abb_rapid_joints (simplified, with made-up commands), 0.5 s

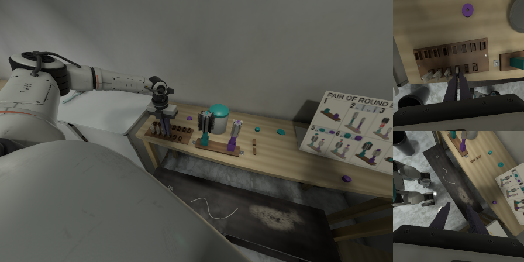R joints 118 64 -98 104 -65 89 -29, 443 -263 328, 9 28 -96, 95 -32 0, 51. L joints 99 72 -122 89 -87 66 37, 433 478 60, 0 0 -100, 38 -93 0, 6. Torso joints 327. Base. Head 38 46. Camera 134 50 577, 55 43 -72, 61 -79 0
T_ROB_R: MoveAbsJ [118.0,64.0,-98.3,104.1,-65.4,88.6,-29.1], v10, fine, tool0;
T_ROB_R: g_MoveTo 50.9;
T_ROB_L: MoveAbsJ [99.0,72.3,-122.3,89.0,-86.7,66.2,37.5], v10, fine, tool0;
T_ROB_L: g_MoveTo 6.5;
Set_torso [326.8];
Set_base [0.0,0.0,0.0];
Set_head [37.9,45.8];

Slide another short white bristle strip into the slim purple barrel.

T_ROB_R: MoveAbsJ [118.0,64.0,-98.4,104.0,-65.4,88.6,-29.2], v10, fine, tool0;
T_ROB_L: MoveAbsJ [107.2,73.2,-116.6,92.6,-85.6,80.0,45.7], v200, fine, tool0;
T_ROB_L: g_MoveTo 0.5;
Set_head [37.7,45.8];
